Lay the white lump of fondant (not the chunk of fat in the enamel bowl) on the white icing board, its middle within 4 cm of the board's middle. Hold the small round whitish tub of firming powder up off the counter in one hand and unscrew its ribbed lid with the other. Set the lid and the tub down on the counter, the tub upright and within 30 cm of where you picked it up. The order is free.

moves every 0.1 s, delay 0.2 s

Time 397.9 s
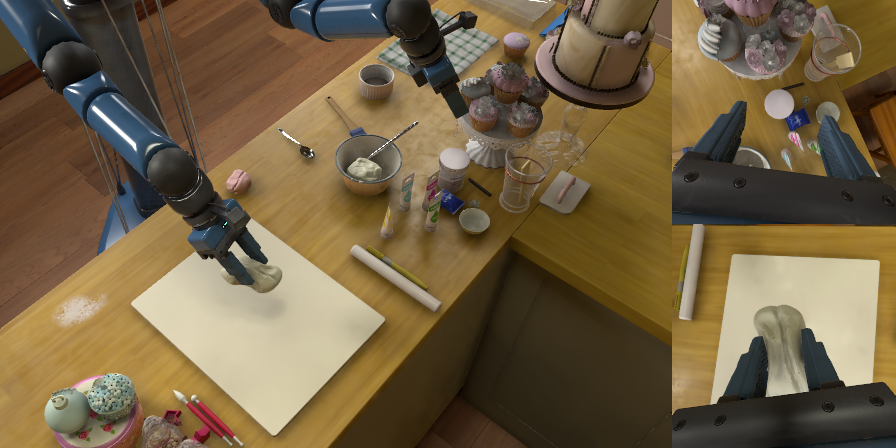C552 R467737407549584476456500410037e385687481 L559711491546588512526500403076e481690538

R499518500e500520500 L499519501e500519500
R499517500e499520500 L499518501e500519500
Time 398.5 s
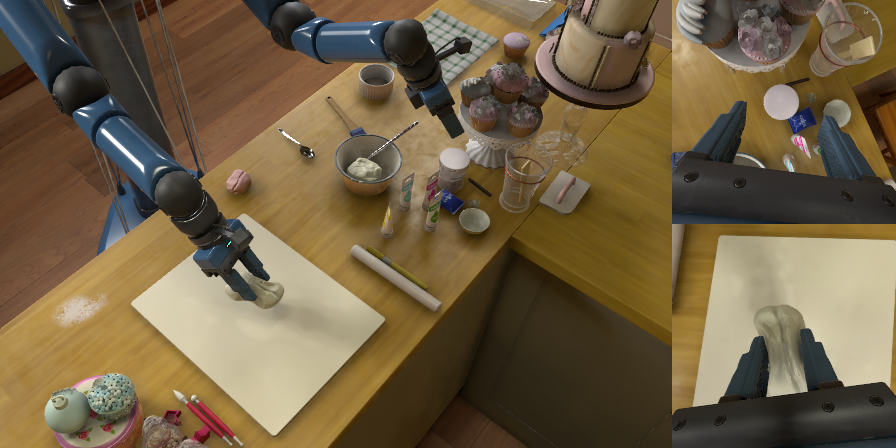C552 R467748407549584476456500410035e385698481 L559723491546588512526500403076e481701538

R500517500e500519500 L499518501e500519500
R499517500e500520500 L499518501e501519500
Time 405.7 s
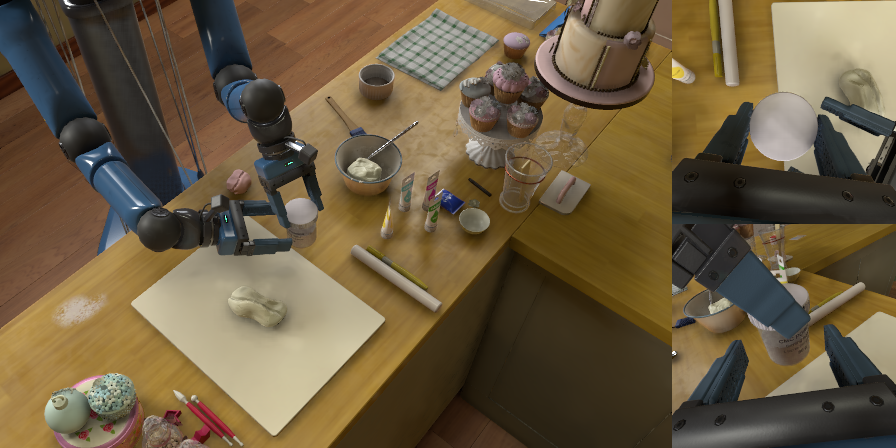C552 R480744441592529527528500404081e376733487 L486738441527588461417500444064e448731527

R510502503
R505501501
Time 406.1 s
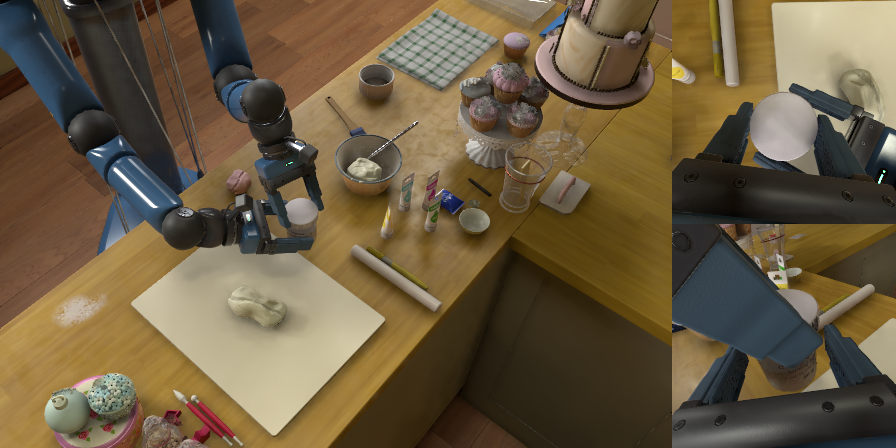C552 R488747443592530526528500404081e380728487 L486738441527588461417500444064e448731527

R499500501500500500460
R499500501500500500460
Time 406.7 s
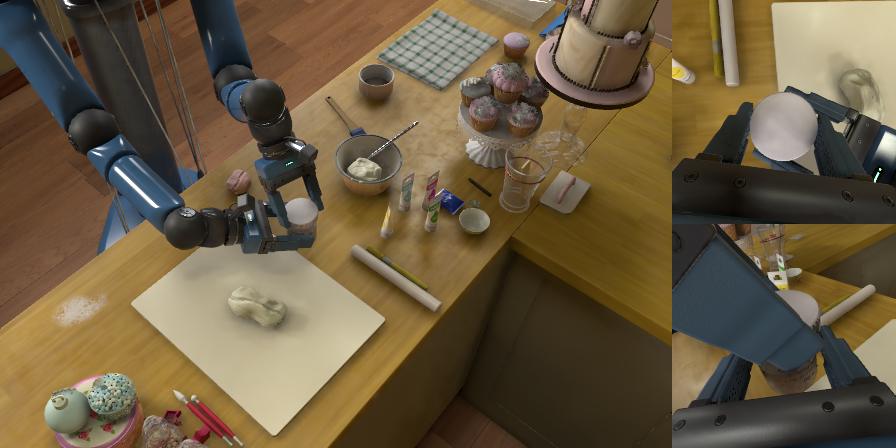C552 R488747443592530526528500404063e381728487 L486738441527588461417500444064e448731527

R499500501500500499490
R500500501500500500490 L500499500500500500500
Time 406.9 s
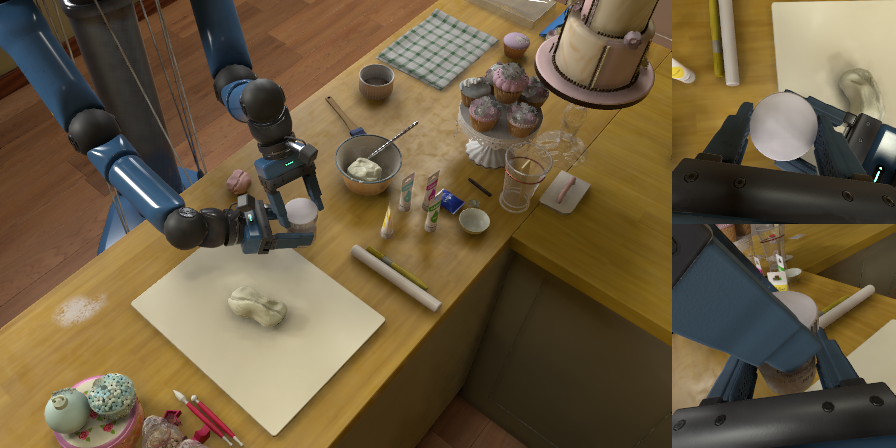C552 R488747443592530526528500404057e381727487 L486738442527588461417500444064e448731527

R500499501500500500500
hold
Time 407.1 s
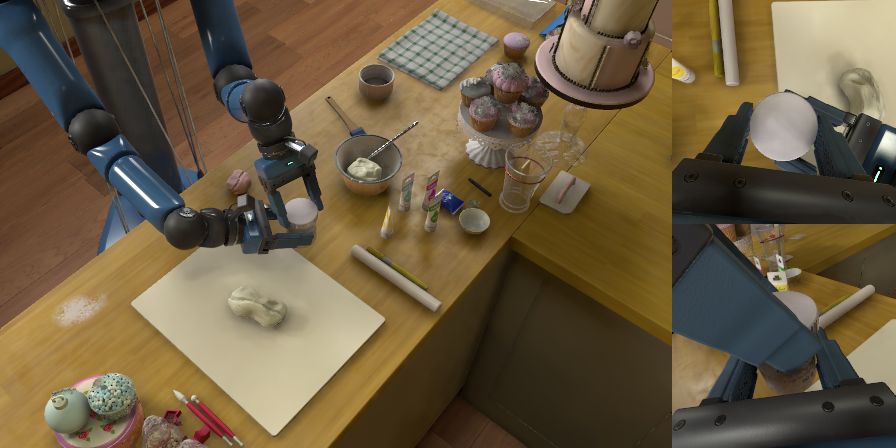C552 R488747443592529526527500404057e381728487 L486738442527588461417500444064e448731527

hold
hold
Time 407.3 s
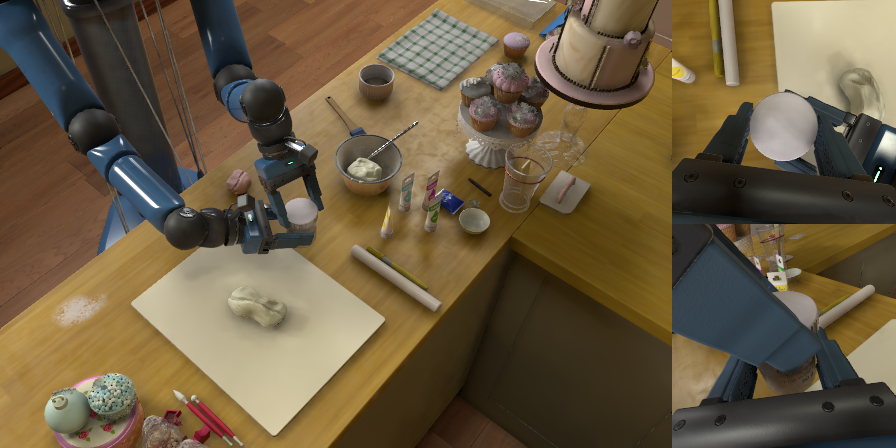C552 R488747443592529526527500404057e381728487 L486738442527588461417500444064e448731527

hold
L500500500500500500510
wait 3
R499499500
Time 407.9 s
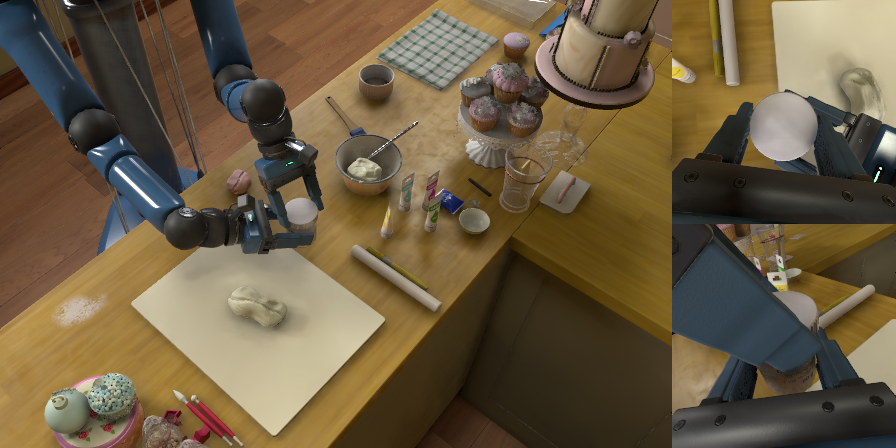C552 R488747443592529526527500404057e381728487 L486738442527588461417500444064e448731527

L499499500
L499499500502500502500
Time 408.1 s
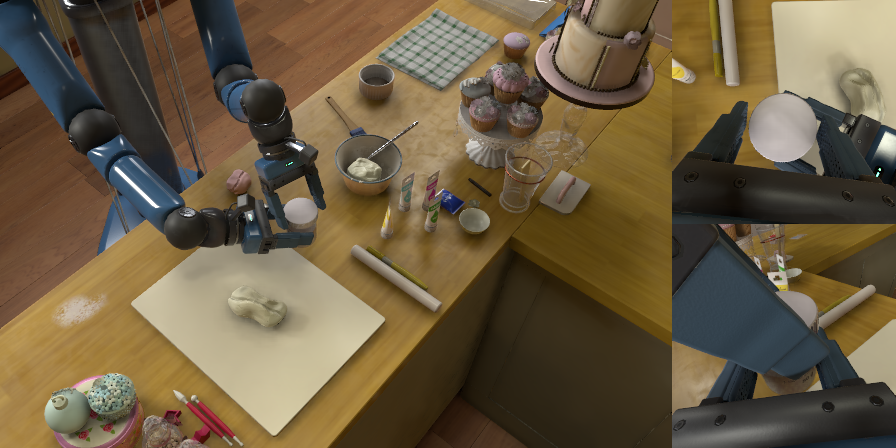C552 R488747443592529526527500404057e381728487 L486738441527588461417500444074e448731527

L499500501506500504500
L500500501510500507500
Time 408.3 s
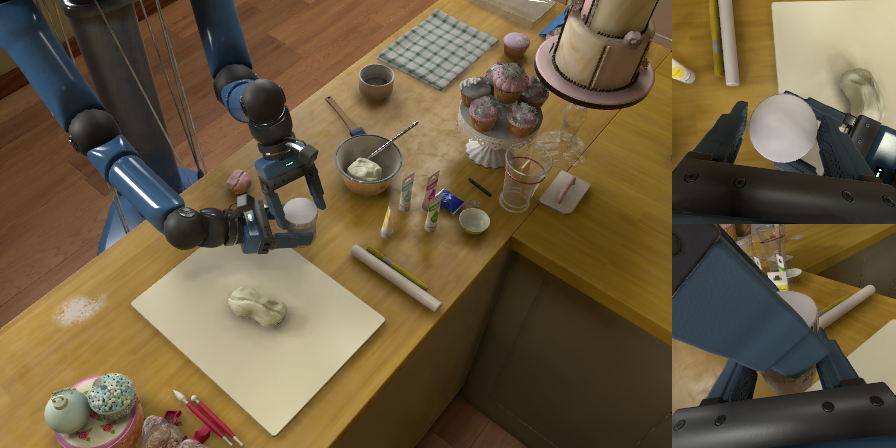C552 R488747443592529526527500404057e381728487 L486738441526589462417500444074e448731527

L500500501514500509500
L499499502517500511500
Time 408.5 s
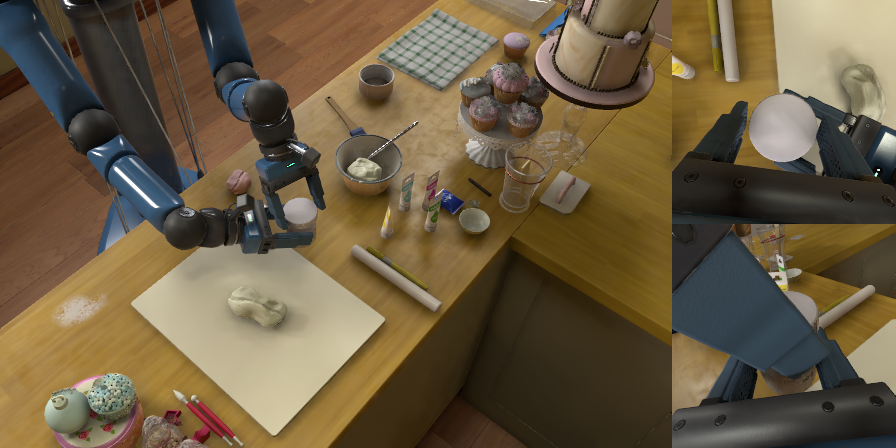C552 R488747443592529526527500404057e381728487 L486738442523592467417500444074e449728525

L498499502517500512500
L499498502515500510500
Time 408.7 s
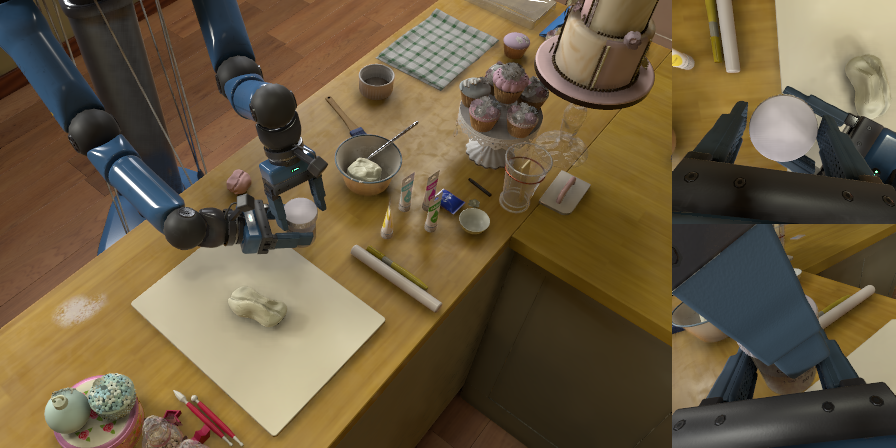C552 R488747443592529526527500404057e381728487 L486738442513597481417500444074e453717520

L499498502512500508500
L499498502508500505460
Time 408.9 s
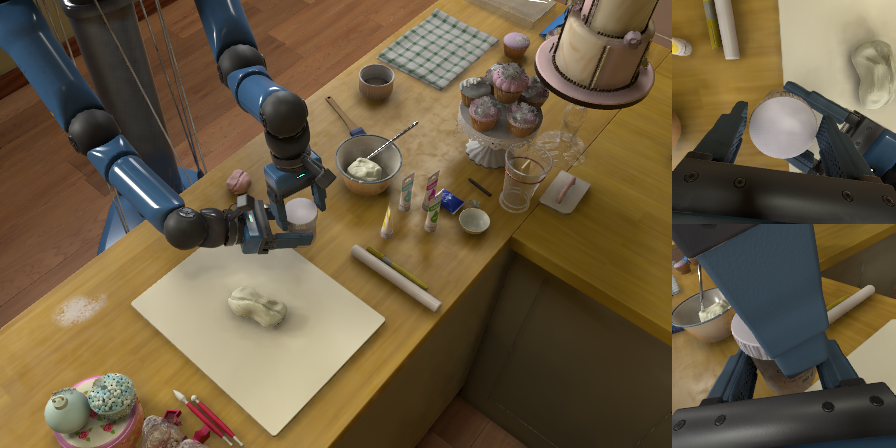C552 R488747443592529526527500404057e381728487 L486738442507599490417500444074e454711518

L499499502503500502460
L500499501500500501460
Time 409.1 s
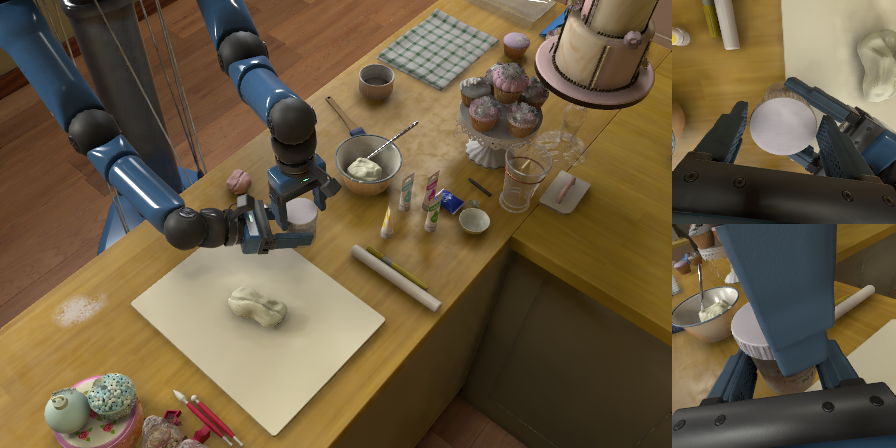C552 R488747443592529526527500404057e381728487 L486738442501600498417500444074e456702515

L500500500500500500500
hold
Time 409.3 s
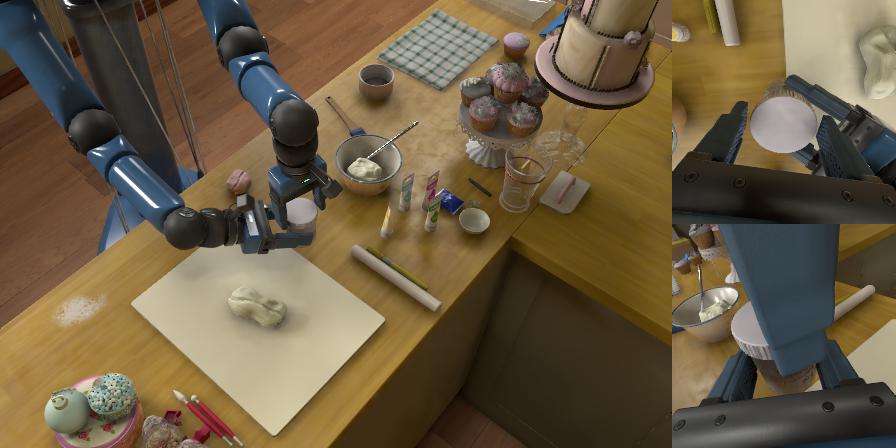C552 R488747443592529526527500404057e381728487 L485738443500600500417500444074e456698515

hold
hold
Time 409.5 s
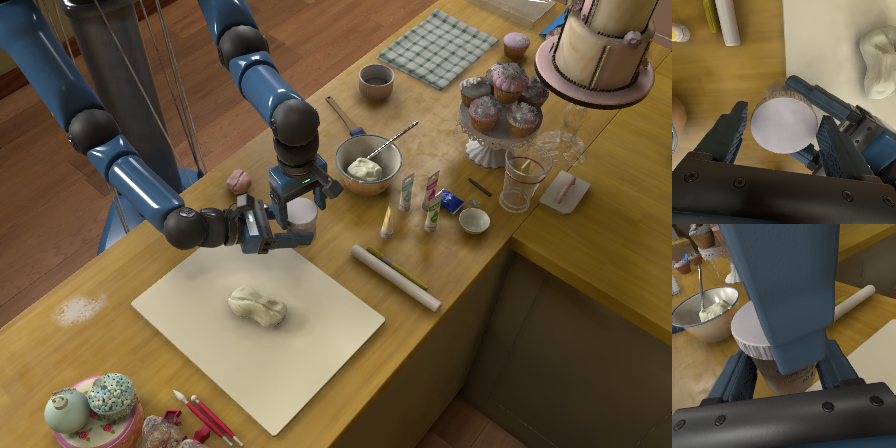C552 R488747443592529526527500404057e381728487 L486738443500600500417500444074e456698515

hold
L500500501500500500490
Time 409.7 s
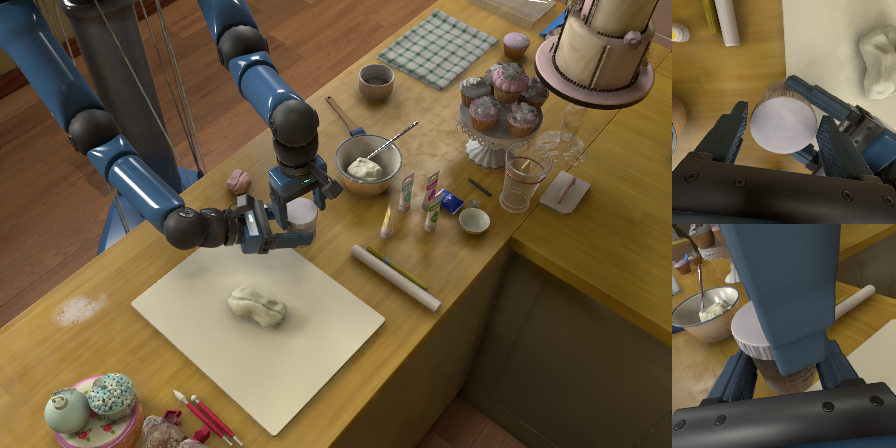C552 R488747443592529526527500404057e381728487 L486738442500600500417500444066e456698515

L500500501500500500490
L500499501500488500490
L500499500500466500500
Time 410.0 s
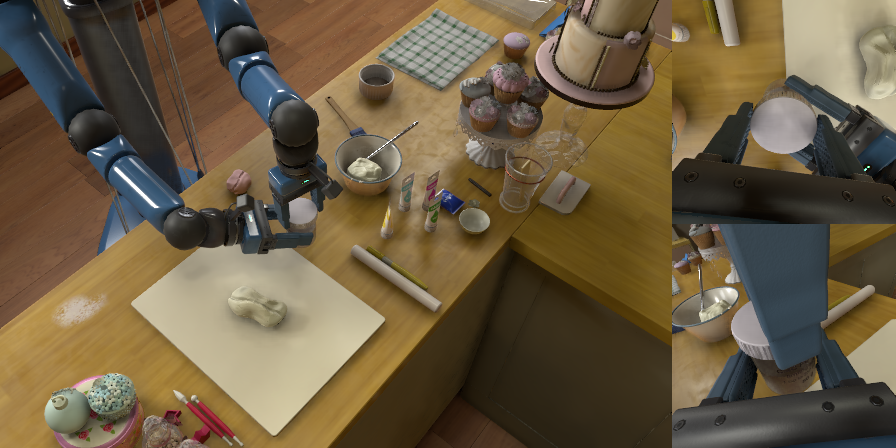C552 R488747443592529526527500404057e381728487 L486738442500600500417500444064e456698515

L500499500499451500500
L499499500499447500500
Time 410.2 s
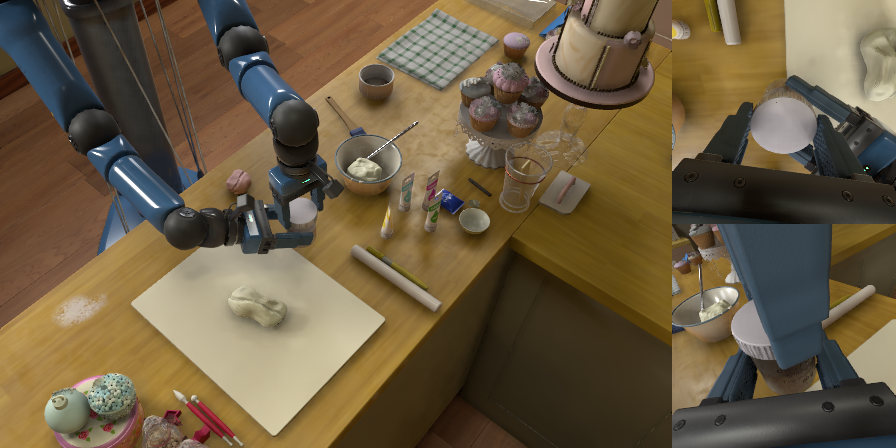C552 R488747443592529527528500404057e381728487 L486738443500600500426500433064e456698515

L499499500499446500500
L499499500499446500500
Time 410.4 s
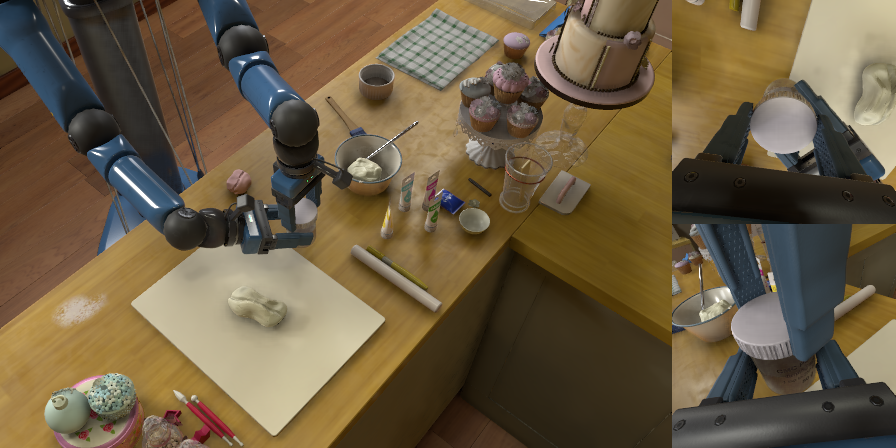C552 R488747443592529526528500404057e381728487 L486738443500600500457500410064e456698515

L500499500499446500500
L500499499499446500500
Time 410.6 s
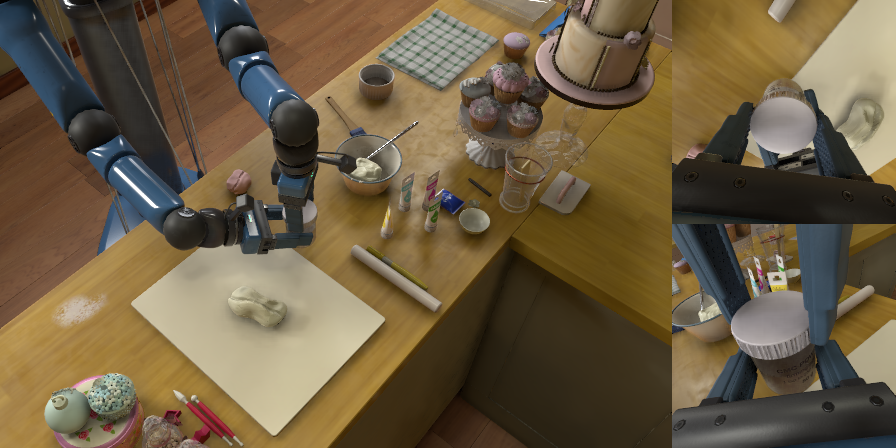C552 R488747443592529526527500404057e381728487 L486737443500600500487500401064e456698515

L500499499499446500500
L500499499498446500500
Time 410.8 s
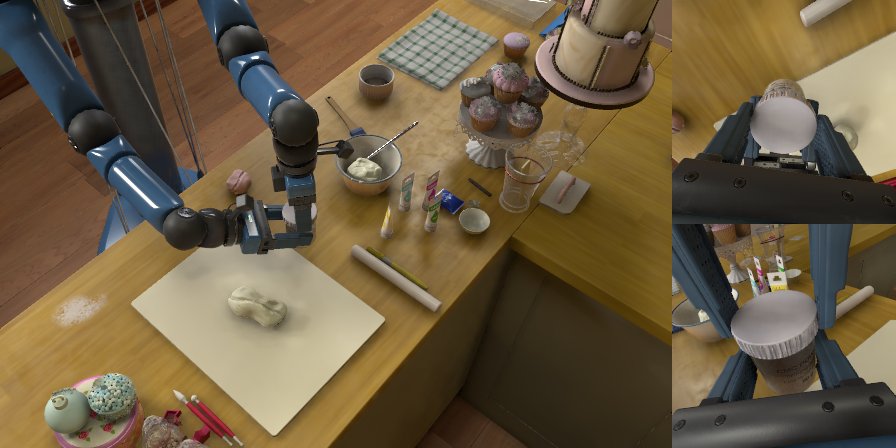C552 R488747443592529526527500404057e381728487 L486737443500600501537501407064e456697514

L500499499498446499500
L500499499499446499500
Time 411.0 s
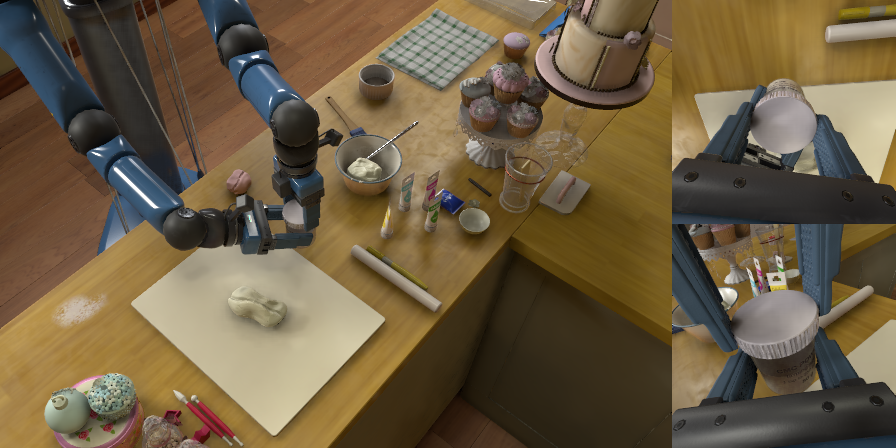C552 R488747443592529526527500404057e381728487 L486737443500600501563501423064e456697514

L500499498499446499500
L501499498498446499500
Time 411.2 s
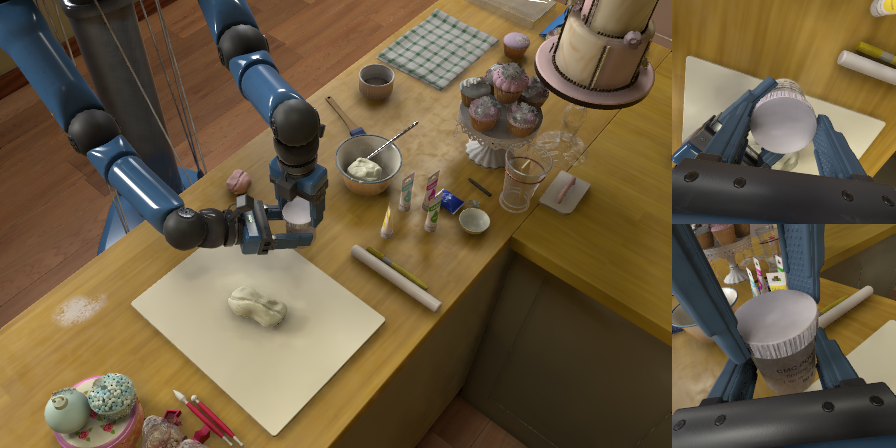C552 R488747443592529526527500404057e381728487 L485737443499600501589501454064e456697515

L501499499498446499500
L501499499499446499500
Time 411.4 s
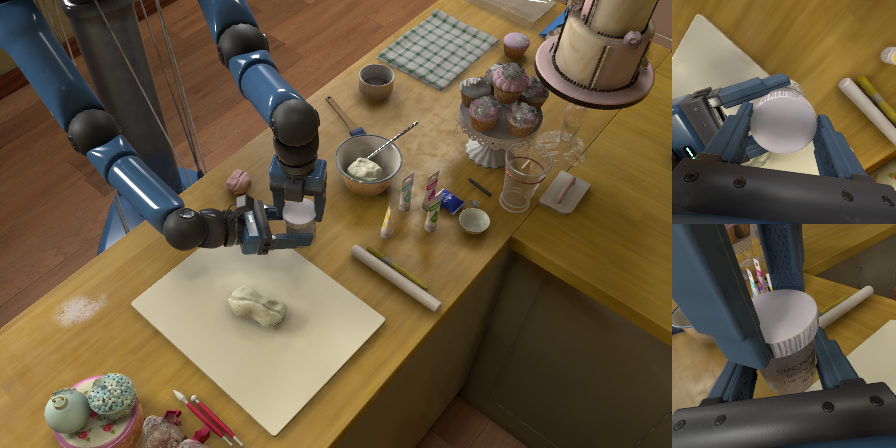C552 R488747443592528526527500404057e381728487 L485737443499600501600501504064e456697514

L502499499499446498500
L502499499499446498500
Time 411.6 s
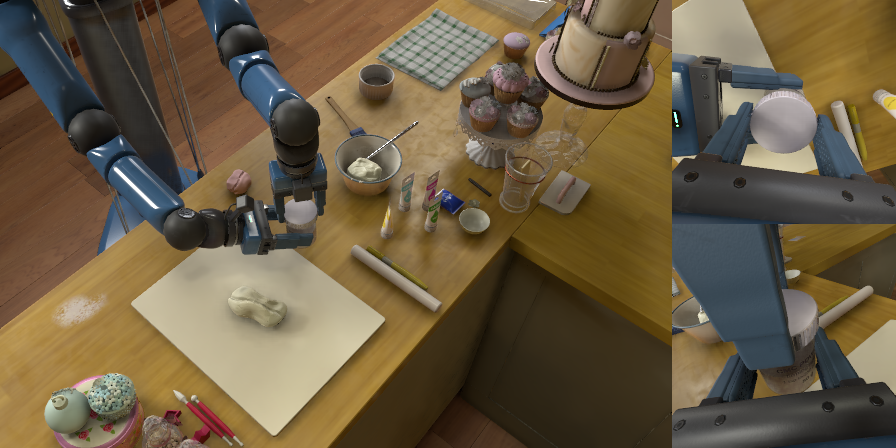C552 R488747443592529526527500404057e381728487 L485737443499600501594501534064e457698515

L502499499499446499500
L502499499499446499500
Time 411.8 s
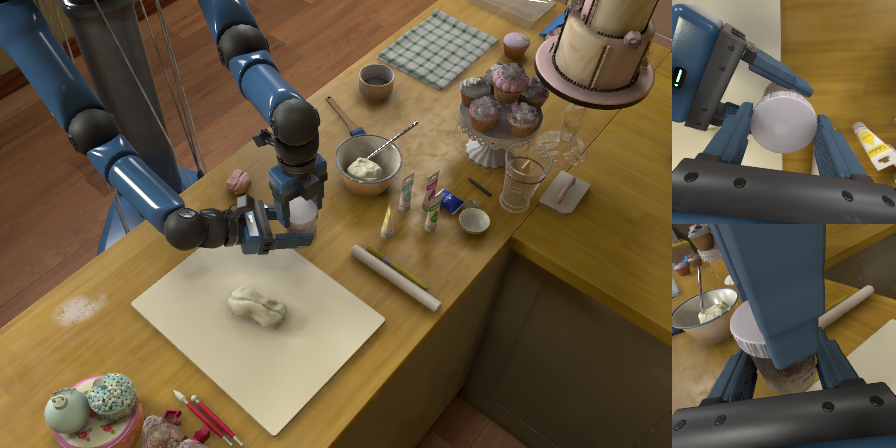C552 R489747443592529526527501404057e381728487 L485737443499600501566500576064e456698515

L502499499499446499500
L502499500499446499500
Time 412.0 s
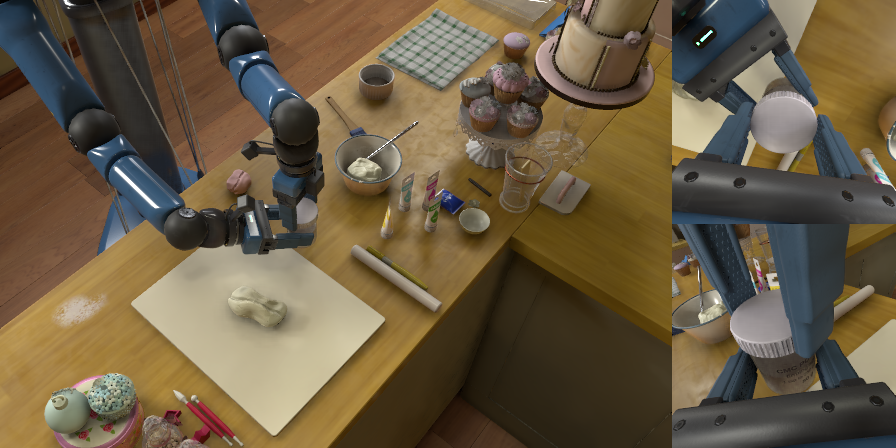C552 R489747443592529526527501404057e381727487 L485737443499600500530500595064e456698515

L501499500500446499500
L501499500500446499500
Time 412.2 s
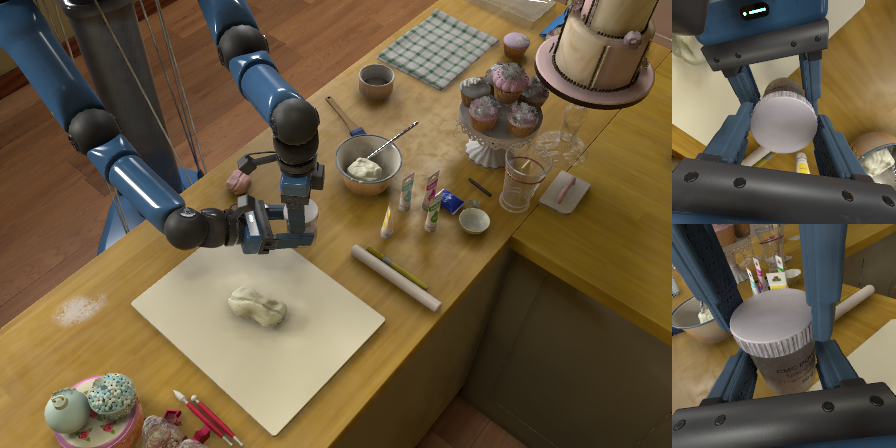C552 R489747443592529526527501404057e381727487 L485737443499600500500500600064e456698515

L501499500499446499500
L501499500499446500500
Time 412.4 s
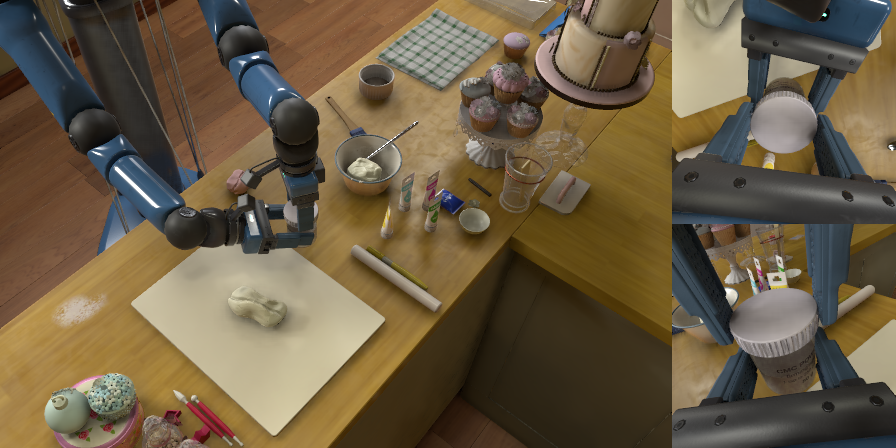C552 R489747443592529526527501404057e381728487 L485737443499600500460500592064e456698515

L501497500500458500500
L501494501500480500500
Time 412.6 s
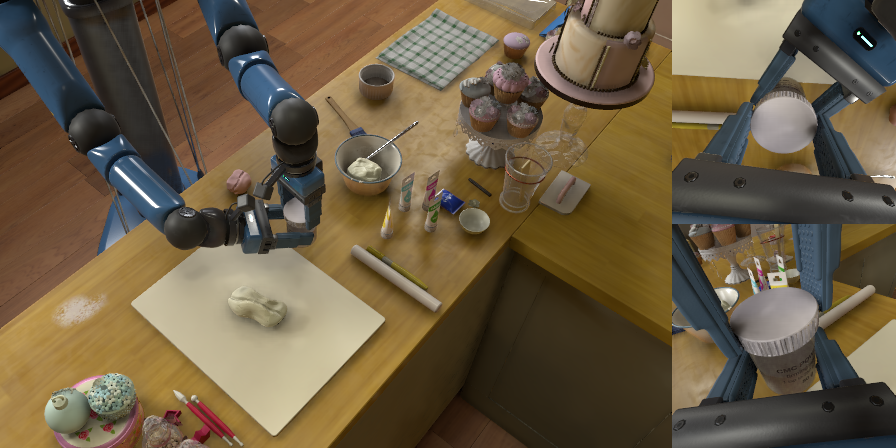C552 R488747443592529526527500404057e381728487 L485737443500600500427500568064e456698515

L501494501
L500496500
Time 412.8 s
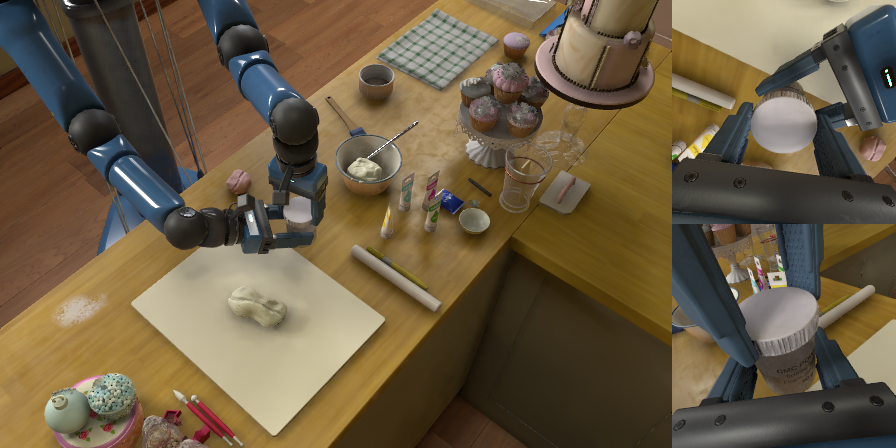C552 R488747443592529526527500404057e381728487 L485736442500600500408500540064e456697514

hold
hold
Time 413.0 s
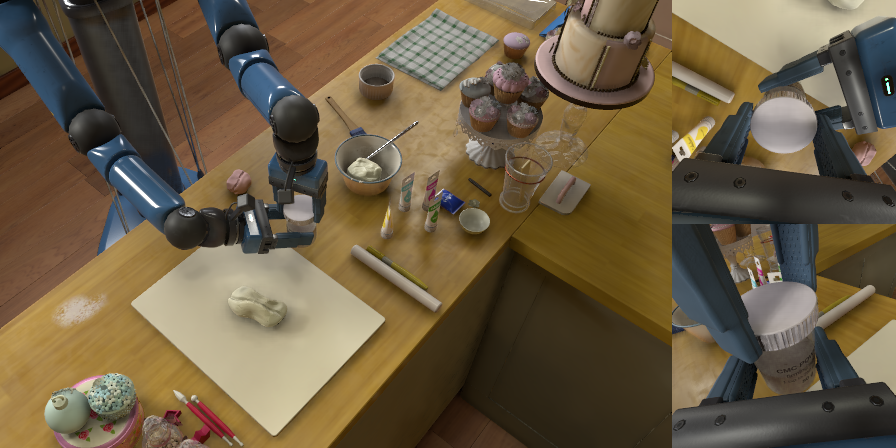C552 R488747443592529526527500404057e381728487 L486735443500600500407500536064e456697514

hold
L501492501
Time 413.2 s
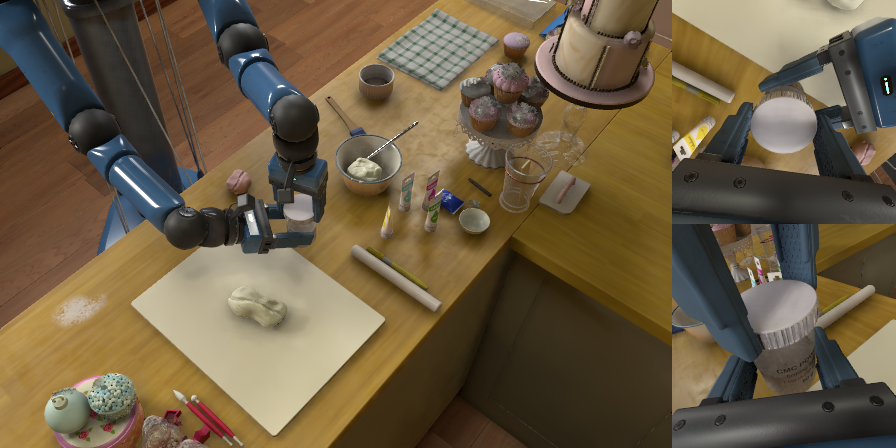C552 R488747443592529526527500404057e381728487 L485735442500600500407500536064e456696514

R501500502 L505486502499498499500
R507502508500502500500 L518487506498493499500
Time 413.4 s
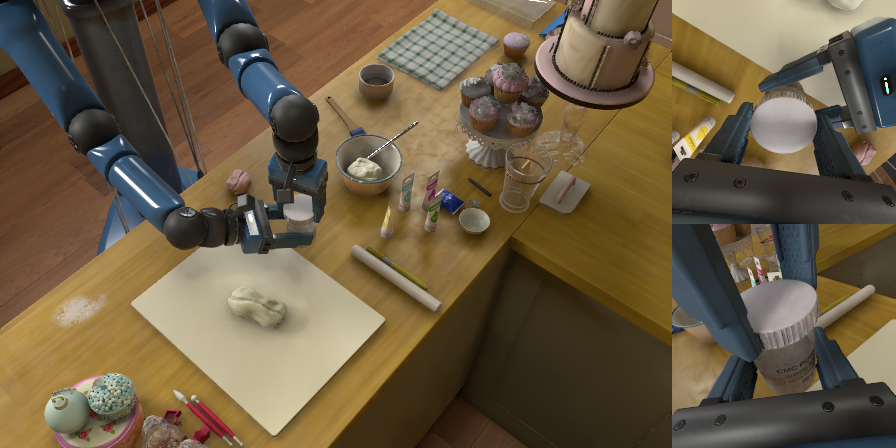C552 R488747443592529526527500404057e381728487 L485735442500600500407500536064e456696514

R516506516500504500500 L531493512497489499500
R525510524500506500500 L540496516495486499500
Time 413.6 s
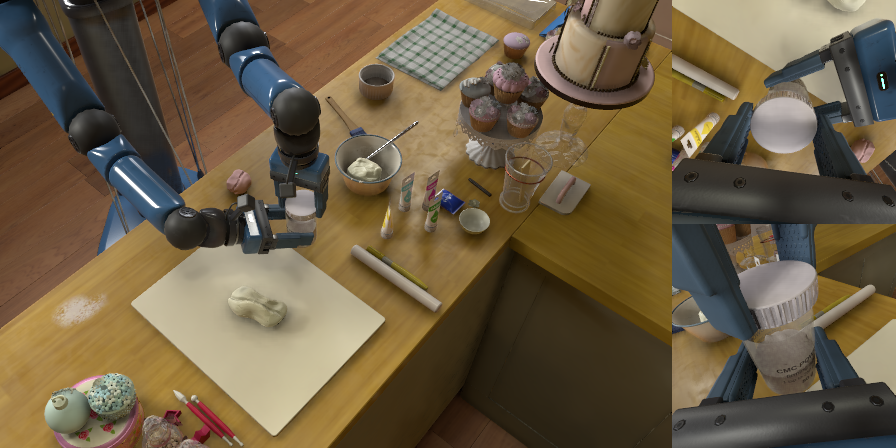C552 R489747444592529526527500404057e381728487 L487731443501600499406501534064e457695514

R531513530500508500500 L543499518495485498500
R533514533500509499500 L545500521495484498500
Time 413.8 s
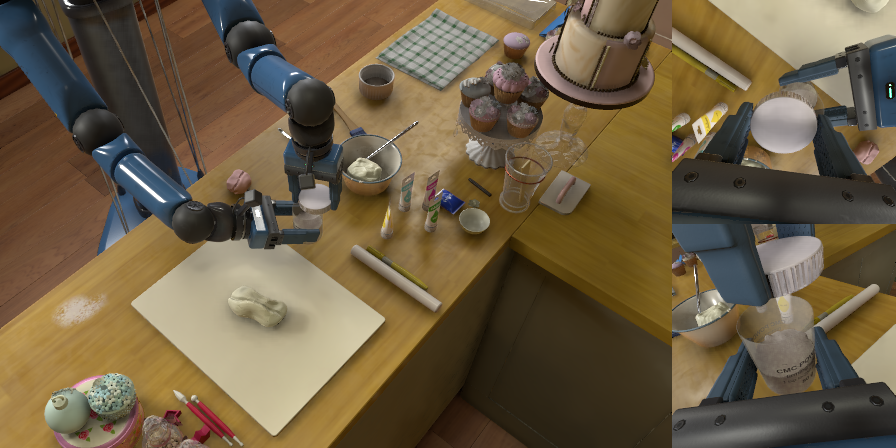C552 R493749448593529523523500403057e382730490 L495730446502600496403503524064e460696516

R530515531500508499500 L545499523495484497500
R521520523500506500500 L545499526494483497500
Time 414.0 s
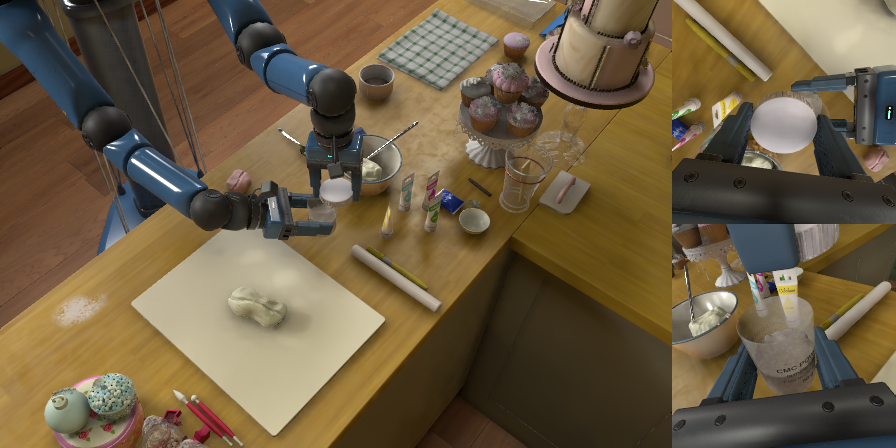C552 R500752455594529517517500401057e384733496 L505730450504600493401505512064e465699519

R512523513500504500500 L545499529494482497500
R505519505 L544500532494482498500
